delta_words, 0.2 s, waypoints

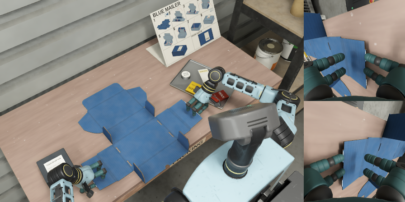R 193 1163 869, -43 83 -34, -57 -55 -61, 38, tips 19 -27 112, 19 27 111, -19 27 111, -19 -29 113. L -215 1163 544, 43 83 35, -72 55 -42, 37, tips 19 27 111, 19 -26 111, -19 -26 111, -19 28 112. Base. Camera 1193, 0 78 63, 100 0 0

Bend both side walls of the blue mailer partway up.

R left 6 up 17 near 2 cw 4t500500499i500500500m500500500r500503497 L right 3 up 17 away 6 ccw 4 open 1t500500501i500500500m500500500r500499498 B500500500
